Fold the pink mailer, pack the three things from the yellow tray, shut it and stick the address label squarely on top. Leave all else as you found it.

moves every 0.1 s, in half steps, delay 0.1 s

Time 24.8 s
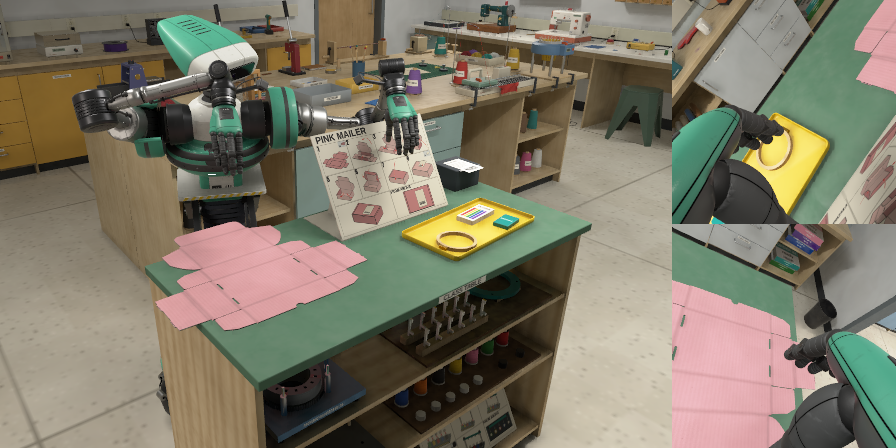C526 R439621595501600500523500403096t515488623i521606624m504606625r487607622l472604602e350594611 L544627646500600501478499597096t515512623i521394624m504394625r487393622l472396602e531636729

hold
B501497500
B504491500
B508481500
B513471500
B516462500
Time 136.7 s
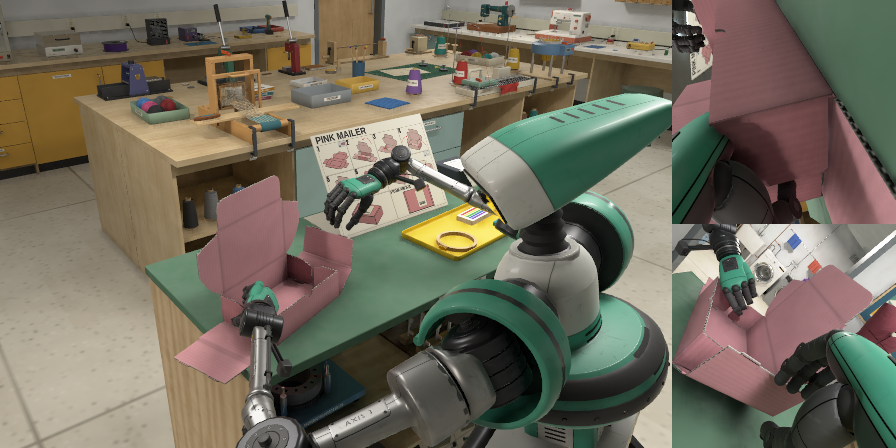C526 R506652571455587480437453438036t515521624i521572625m504572625r488573621l473575609e610646561 L453676506431549554442507419000t518464608i520450606m506455563r490457556l478458550e484646379

R498500500
hold
R498504500498498500500t500501500i500498500m500498500r500498500l500498500 Lt503480488i504516487
R503522492491498509500t500504500i500496500m500496500r500495500l500495500
R506540481482498518500i500495500m500495500e531532488
R505534475484500516500t500504500m500497500
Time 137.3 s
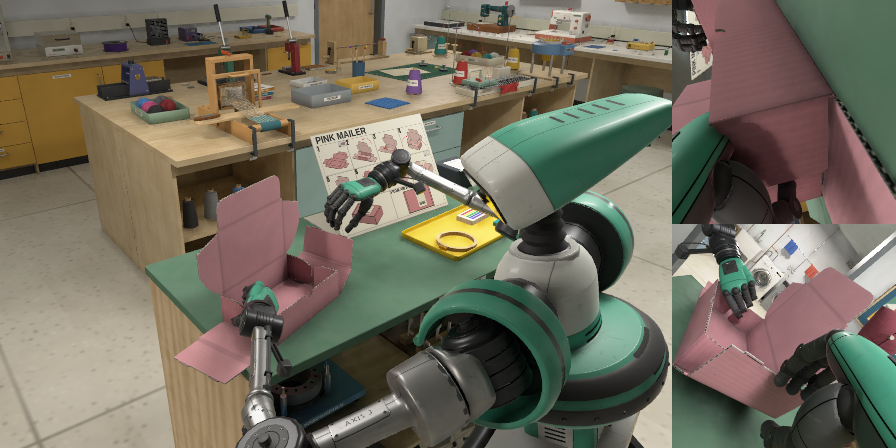C526 R507656569450583475441446440029t515524624i521569625m504569625r488569621l472571609e613649560 L453676506431549554442507419000t518464608i519450606m506455563r490457556l478458550e484646379

R495512472491498509500t500504500
R478488468t500499500
R462478464500496502500t500502500i500498500m500499500
R453476463500494502500t500500501i500501500m499500500
R453482461500494500500t500499500i500502500m500501500r500501500l500501500
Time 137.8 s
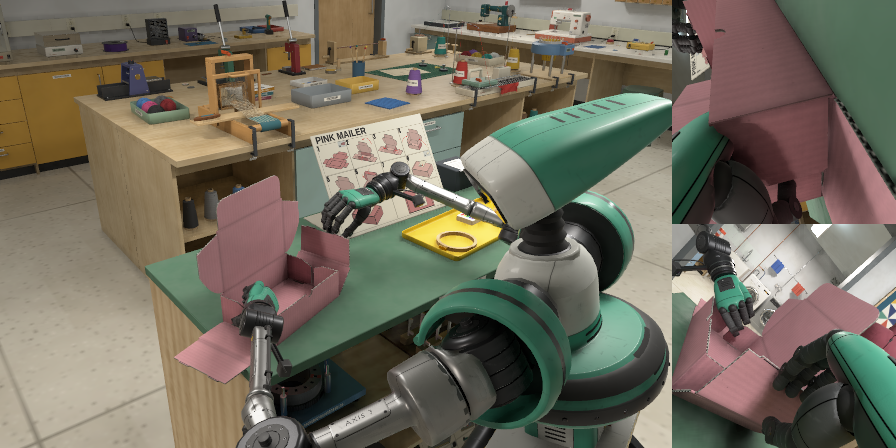C526 R501654560447579470445441441025t515527624i521566625m504567625r488568621l472570609e610651559 L453676506431549554442507419000t518464608i519450606m506455563r490457556l478458550e484646379

R453488461502492500500t500498500i500503500
R455492459502492502500t500498500i500504500m500502500r500502500l500502500
R457498463500492502500t500498500i500505500m500502500r500502500l500502500
R462502468500492504500t500498500i501505500m500503500r500502500l500502500
R465508474497492506500t500496500i501506500m500504500r500504500l500503500e469504490
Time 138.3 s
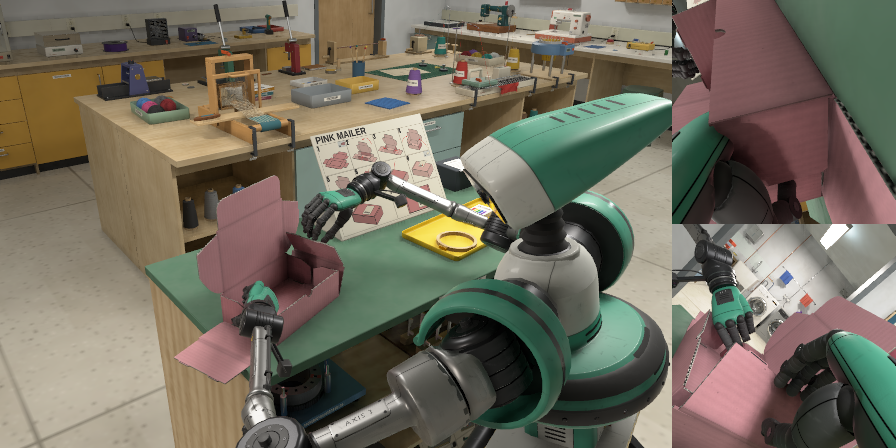C526 R491652551448579467450441437031t515524624i521571625m504570625r488570621l472572609e600652557 L453676506431549553442507419000t518464608i519450606m506455563r490457556l478458550e484646379

R469518477491492509500t500497500m500502500r500503500e472512487
R476526485489492509500t500495500i500507501m500504500r500505500l500505500
R481532490491492507500t500497500i500504501m500502500r500502500l500503500
R485530494500496502500t500492500i499505500m500508500r500507500l500506500
R489532495509498495500t500494501i499499500m500503500r500502500l500502500
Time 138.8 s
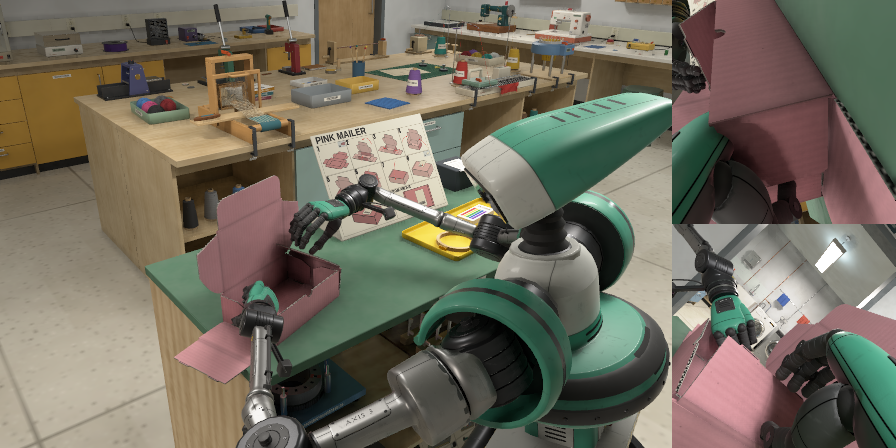C526 R485657546446574460458435437041t515521624i521579626m504576625r488576622l472578609e594655554 L453676506431549554442507419000t518464608i519450606m506455563r490457556l478458550e484646379

R492532497517500488500t500489501i500502500m500506500r500505500l500505500
R492538497522500483500t501490501i500497500m500498500r500499500l500499500 Lt503479487
R489542495526500481500t501486502i500497500m500498500
R489546493526500479500t501483502i500496499
R489544495516500484500t502479503i500497500
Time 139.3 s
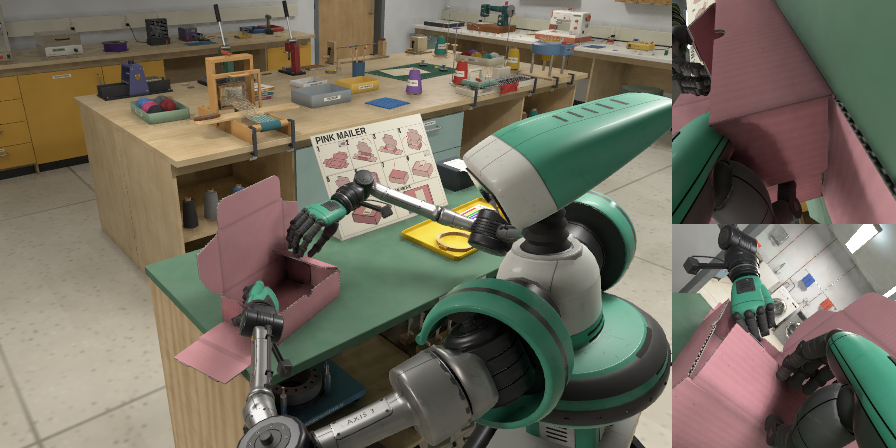C526 R485659546454585475451453427033t514529622i521577625m504577625r488578622l472579609e592650556 L453676506431549553442507419000t518463608i519449607m506455563r490457556l478458550e484646379

R492542497507500491500t502476503
Rt503473503i500498500
Rt504470503
Rt504468503
R492544501501500494500t502485504m500499500r500495500l500496500
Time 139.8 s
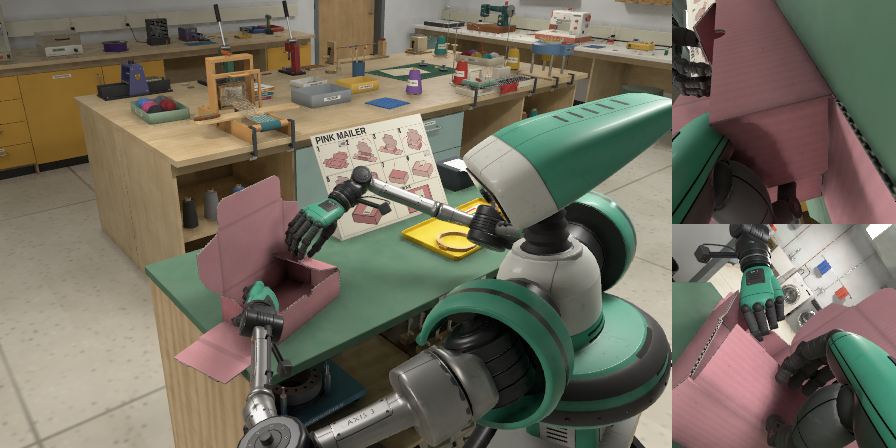C526 R485659545456587479450457425033t513528622i521575625m504577625r488578622l472579609e592649556 L453676506431549553442507419000t518463608i519449607m506455563r490457556l478458550e484646379

R492550501511500489500t502496502i500497500m500498500r500493500l500494500
R492556499520498482500t502498502
R489558495525498477500t502495502
R489562495527498477500e484484500
R492568497527500477500
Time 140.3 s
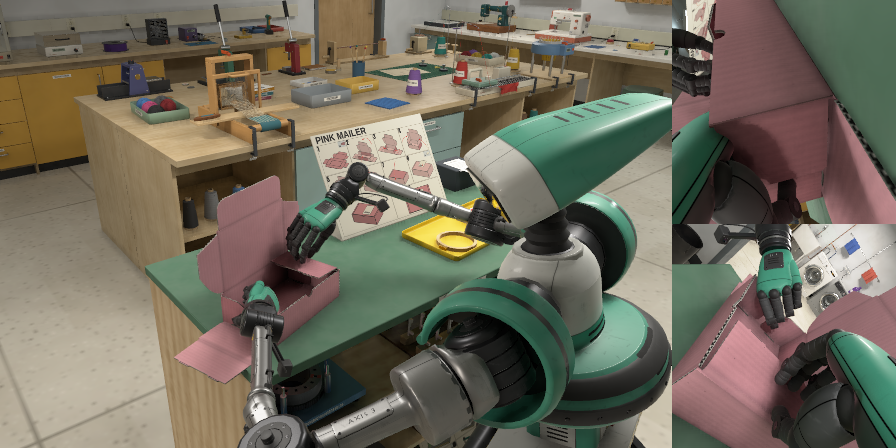C526 R486662546466594493446474420021t512538619i521572625m504575625r488571622l472573609e590646557 L453676506431549553442507419000t518463608i519449607m506455563r490457556l478458550e484646379

R492570503524500485500
R495562507522502499500t504488507i500496500m500497500r500498500l500498500
R504546514524504515500t503486507i500495499m500495499r500496500l500495500
R508542517525504523500t503487506i500494499m500495499r500495500
R508544517523504527500t504488506i500494499m500495499r500495500l500495500
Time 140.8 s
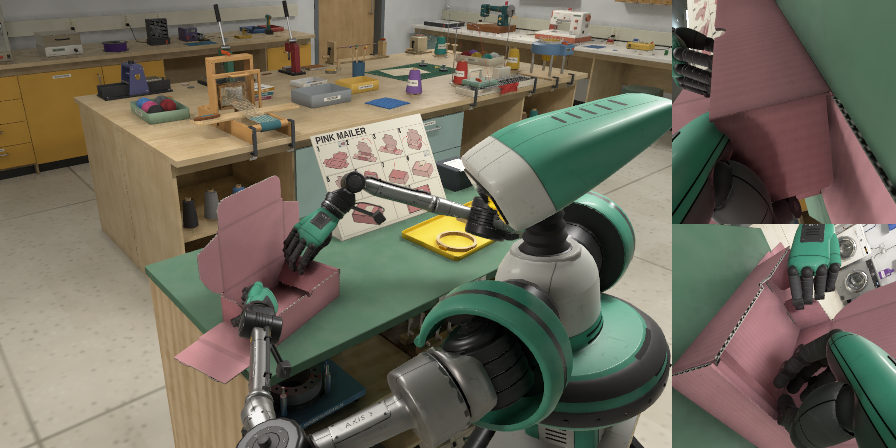C526 R484667545465593515445492417005t511549616i521568625m504571625r488568622l472570609e591643558 L452676505431549553442507419000t518463608i519449607m506455563r490457556l478458550e484646379

R506544517521504528500t505488506i500494499m500496500r500496500l501496500
R506544515521502528500t505488506i500495499m500496500r500497500 Lt503479486i504516488
R506546515523502525500t506489507i500495500m500496500r500497500l500497500
R506546517525502523500t507489507i500496500m500496500r500497500l500497500
R507548521525502521500t507484508i500498500m500498500r500497500l500497500
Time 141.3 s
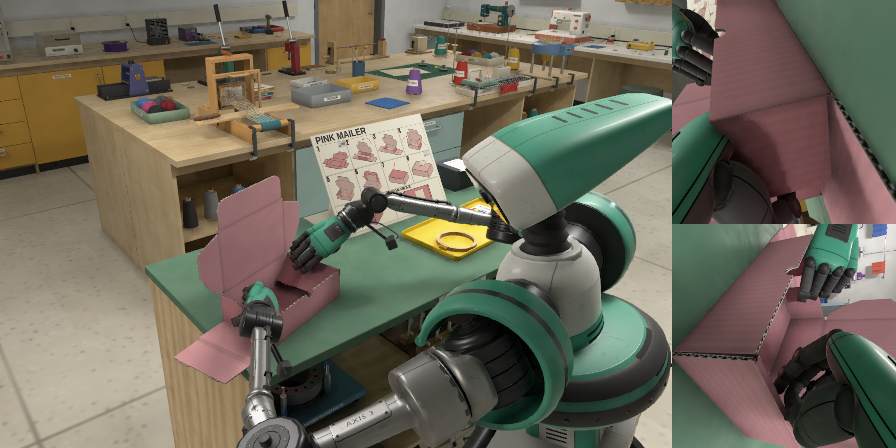C526 R485668546442573536444496417000t507555614i521561624m504564624r488562622l472564609e605648559 L453676506431549554442507419000t518463608i519449607m506455563r490457556l478458550e484646379

R505546522522500518500i500498500m500498500r500496500l500496500
Rt509483508
R503542522m500498500
Rt511486508i500497500m500498500r500499500l500499500
Rt511487508m500497500r500499500
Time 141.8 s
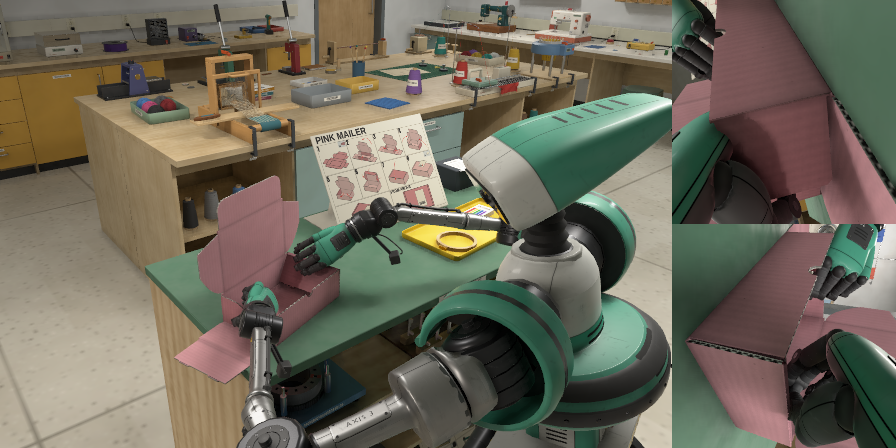C526 R485669546435563543445500417000t504554614i521560625m504563625r488558622l472560609e609649559 L453676506431549554442507419000t518463608i519449607m506455563r490457556l478458550e484646379

Rt511488507i500496499l500499500
Rt511490506i500494498m500496499r500498500l500498500
R503544522t511492506m500495499
R503550522500502498500i500494498
R503554522t512493505i499493498m501495498r500499500
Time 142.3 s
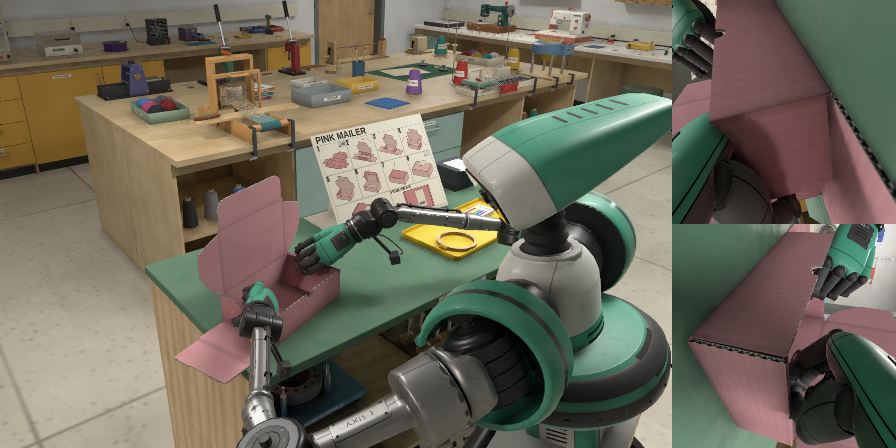C526 R485669547435563543445500417000t503556615i521558625m504562626r488556622l472558609e609650559 L453676506431549554442507419000t518463608i519449607m506455563r490457556l478458550e484646379

R502560520500502498500t513495505i499492498m501494498r500498500l500498500
R500564520t514496505i499492498
R500568520t515495505i500493498m500494498
R500572520499500494500e510508497
R500578520499500494500t516495505r500498500l500499500
